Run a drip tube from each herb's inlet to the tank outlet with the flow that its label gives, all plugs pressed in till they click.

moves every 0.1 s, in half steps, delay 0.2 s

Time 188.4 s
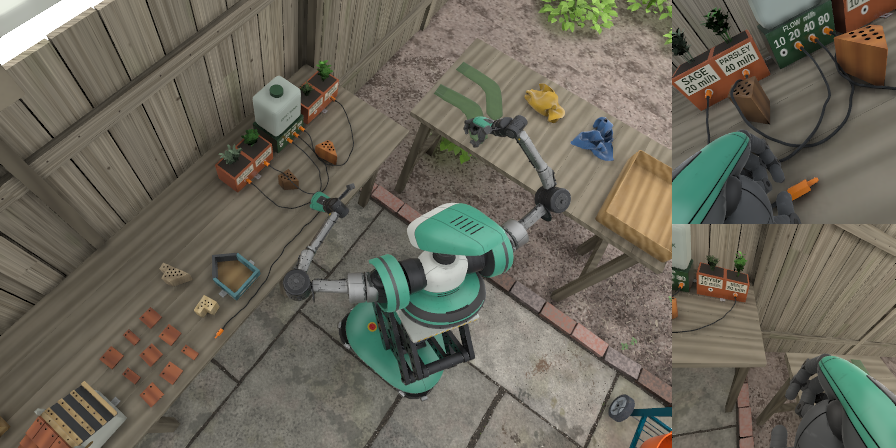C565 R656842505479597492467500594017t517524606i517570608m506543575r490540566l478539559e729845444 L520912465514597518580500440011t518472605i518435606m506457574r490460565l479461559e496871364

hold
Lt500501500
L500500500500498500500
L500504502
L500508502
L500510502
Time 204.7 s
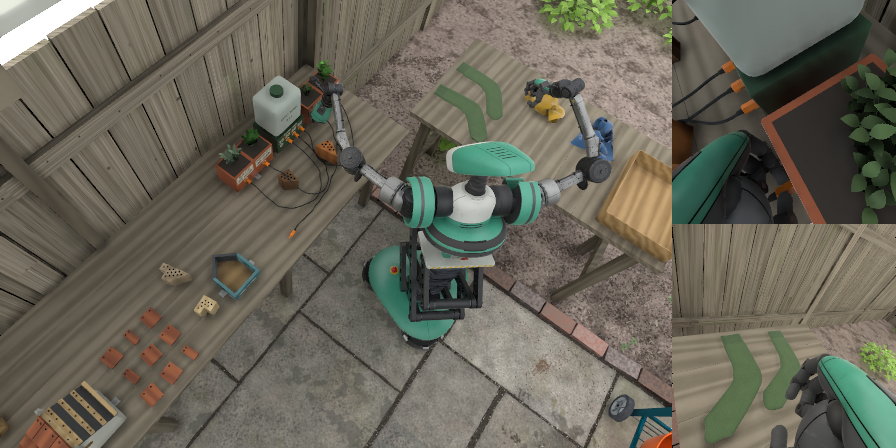C565 R725842557478597499494500600017t517524606i517570608m506543575r490540566l478539559e777845478 L513910579511587548558455568002t516466607i519443609m506455562r490456556l478458551e546871493

L506500498t500503500i499498500
L512500493t500505500i499494500m500501502r500501501l500501501
L517504489t501502500i500493499m500502506r500500503l500501503
L521506486t501500500i500496499m500501509r500501505l501501504
L515504489m500500509r500502507l501502506
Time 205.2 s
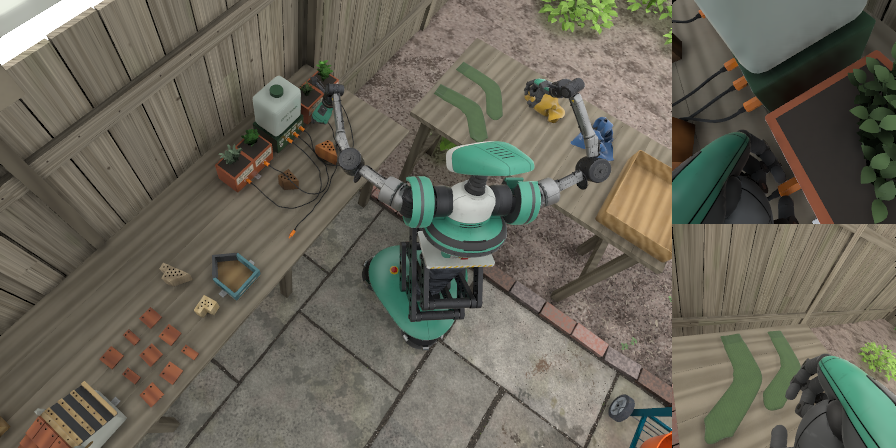C565 R725842558478597499494500600017t517524606i517570608m506543575r490540566l478539559e777845478 L515910578511587548558455568010t516471607i518437608m506456564r490457557l477458552e545872491

L510502493i500501500m500500506l501501503
L504500498m500500504r500501502l500500502
Lr500500502l500500502
hold
hold
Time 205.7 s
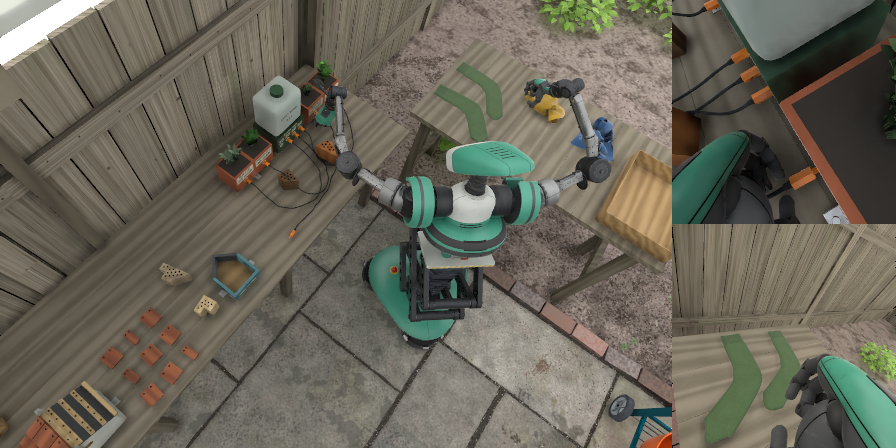C565 R725842558478597499494500600017t517524606i517570608m506543575r490540566l478539559e777845478 L518911577511587548558455568008t517470607i518436608m506457574r490459564l478460558e543873489

Lt500495500i500505500r500501502l501501502
hold
Li500505500
Li501505500
Li501505500
Lt501499500i501505500
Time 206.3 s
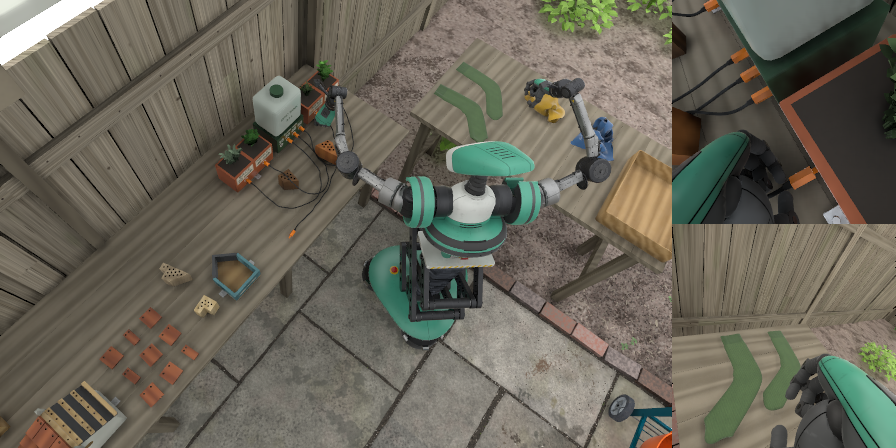C565 R725842557478597499494500600017t517524606i517570608m506543575r490540566l478539559e777845478 L518911577511587548558455568001t517465607i518442608m506457574r490460566l479461560e543873489

Lt500498499
Lt500497499i499500499
Lt500498498i500504498l500500499
Lt501492495i502509495m500500498r500500497l500500498
Lt502488493i503514492m500500497l501500497
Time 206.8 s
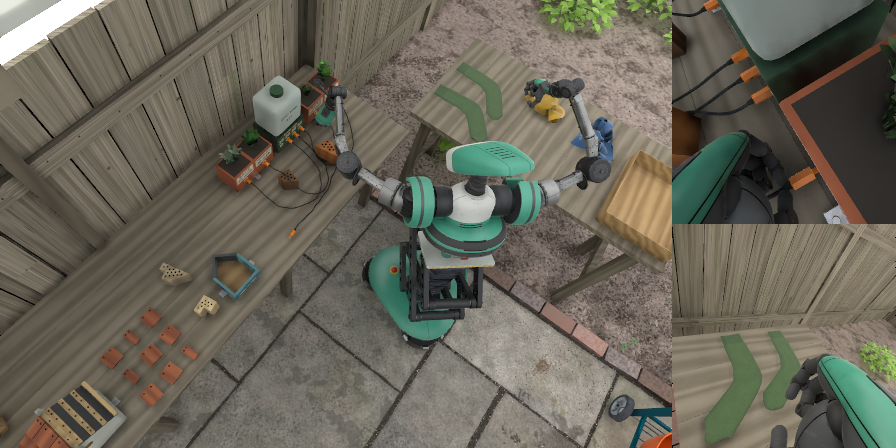C565 R725842557478597499494500600017t517524606i517570608m506543575r490540566l478539559e777845478 L518911577511587548558455568000t517464607i519445608m507457574r490460566l479461560e543873489

Lt502486492i503514491m500500497r500500497
Lm500500497r500500497l501499497
Lm500500497r500500497
Lm500500497r500500497l500500498
Lm500500497r500500497l500500498
